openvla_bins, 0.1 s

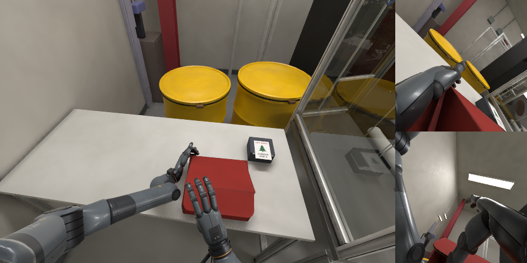R -10 209 553, -38 -51 77, -8 -82 -57, 96, tips 17 -37 106, 32 130 106, 6 131 107, -20 130 104. L 15 124 818, 97 -10 22, 23 65 -72, 0, tips 67 -95 79, 27 -81 104, 6 -85 111, -16 -78 105. Base. Head 7 46. Camera 769, 0 -70 -72

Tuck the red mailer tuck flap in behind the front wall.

128 125 125 129 128 129 255 128 128 128 128 128 128 128 128 128 128 128 128 128 128 128 128 128 128 0 128 128 128 128 128 128 128 128 128 128 128 128 128 128 128 128 128
